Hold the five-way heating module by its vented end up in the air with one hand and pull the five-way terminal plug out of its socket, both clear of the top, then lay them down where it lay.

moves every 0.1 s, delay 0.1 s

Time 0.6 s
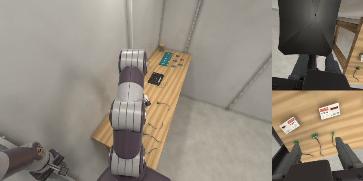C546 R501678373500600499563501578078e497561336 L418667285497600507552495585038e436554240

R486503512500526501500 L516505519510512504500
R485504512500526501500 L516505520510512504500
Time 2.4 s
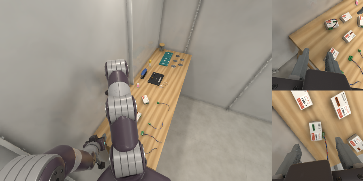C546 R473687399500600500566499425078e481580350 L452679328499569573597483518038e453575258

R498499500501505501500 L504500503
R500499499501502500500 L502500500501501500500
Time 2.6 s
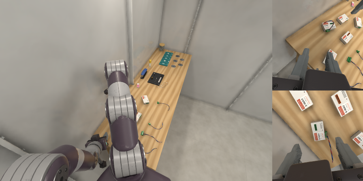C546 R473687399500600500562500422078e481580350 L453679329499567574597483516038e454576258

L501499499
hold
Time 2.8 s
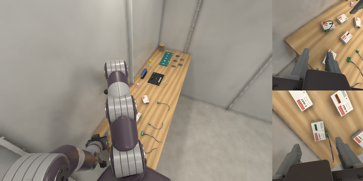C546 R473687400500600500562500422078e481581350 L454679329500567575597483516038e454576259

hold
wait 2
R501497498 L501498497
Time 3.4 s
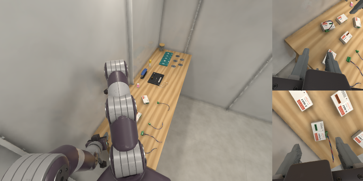C546 R473687399500600500562500422078e481580350 L454679329500567575597483516038e454576258

R500499498
hold
L501500499
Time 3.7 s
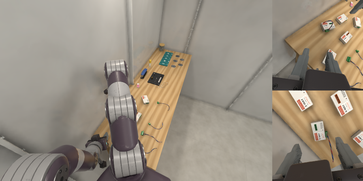C546 R473687399500600500562500422078e481580350 L454679329500567574597483516038e454576258

R501503498e501505501 L501504499e500505501
R501510498e501513501 L500510498e500512501
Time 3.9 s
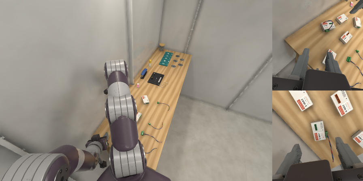C546 R473687399500600500562500422078e481580350 L454679329500567575597483516038e454576259

R500517499e500520502 L500517498e500519501
R500522499e500524503 L500523499e500524502
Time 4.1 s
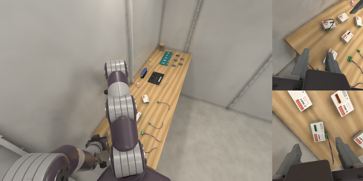C546 R473688399500600500562500422078e481581350 L454680329500567574597483516038e453576259

R500523499e500524502 L500523499e500524502
R501521499e500523502 L500520499e500522501
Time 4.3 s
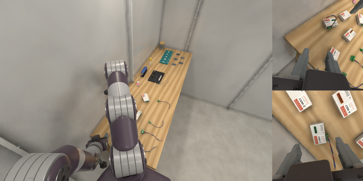C546 R473689399500600500562500422078e481581350 L454681329500567574597483516038e454577259

R501518498e501521501 L501518499e501520501
R500517498e501520501 L501517498e501519501
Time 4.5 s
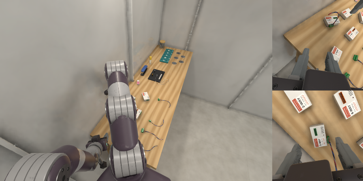C546 R473689399500600500562500422078e481581350 L454681329500567574597483516038e454577259

R500515499e500519501 L501516498e500518500
R500516499e501519501 L500516499e500518500
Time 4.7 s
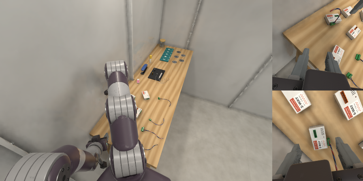C546 R473689399500600500562500422078e481581351 L454681329500567575597483516038e454577259

R501516498e501519501 L500516499e500518500
R501516498e501519501 L500517499e500518500
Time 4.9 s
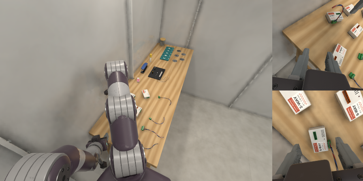C546 R473689399500600500562500422078e481581350 L454681329500567575597483516038e454577259

R500514499e501518500 L500515499e500517500
R500509499e501514499 L500509499e500512498
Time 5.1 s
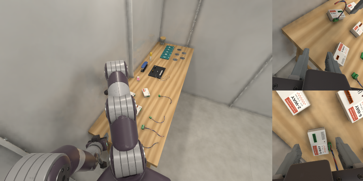C546 R473688399500600500562500422078e481580350 L453680329500567574597483516038e454576259

hold
hold
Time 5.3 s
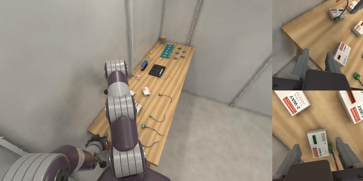C546 R473687399500600500562500422078e481580350 L453679329500567574597483516038e454576258

L501499498
hold
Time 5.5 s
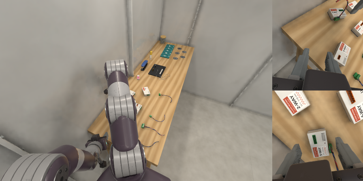C546 R473687399500600500562500422078e481580350 L454679329500567575597483516038e454576259

hold
R501508500
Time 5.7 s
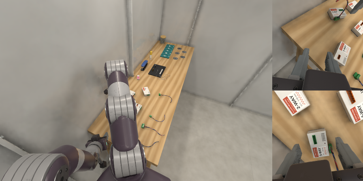C546 R473687399500600500562500422078e481580350 L454679329500567574597483516038e454576259

R502517500
R502525501
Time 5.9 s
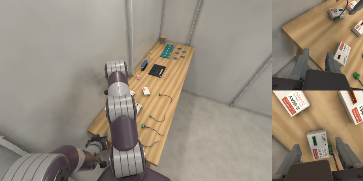C546 R473693400500600500562500422078e481583351 L454679329500567575597483516038e454576259

R502529500
R501524500
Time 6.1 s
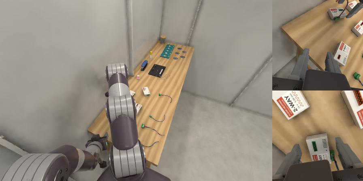C546 R473699400500600500562500422078e481589353 L454679329500567574597483516038e454576258

R500515499
R500507498
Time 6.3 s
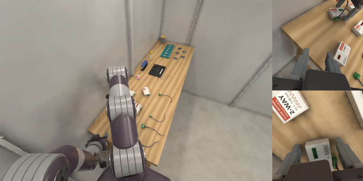C546 R473702400500600500562500422078e480592354 L454679329500567574597483516038e454576258

R501501498500500500460
R501500499500500500460
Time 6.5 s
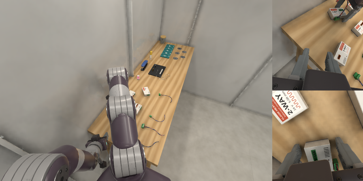C546 R473702400500600500562500422067e480592354 L454679329500567575597483516038e454576259

R500499499500500500460
R500499499500500500490
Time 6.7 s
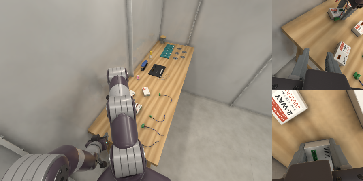C546 R473702400500600499562500422050e480592355 L454679329500567575597483516038e454576259

R500498499500500500490 L500500499501500500500
R501493499501500500490 L498500500504501501500
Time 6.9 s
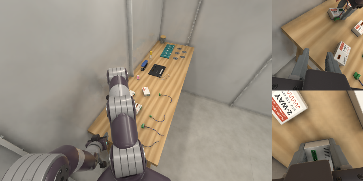C546 R473702400500600499562499422050e480592354 L454679329500566575597483515038e454576259

R501485498 L495501502508502502500
R501475495499501500500 L492502504515503504500
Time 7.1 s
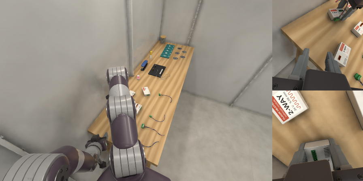C546 R473699400500600501562500422050e481589353 L452680329500562578598483513038e453578259

R501468489498504500500 L490502506520504506500
R501471476495510501500 L489500507523504507500
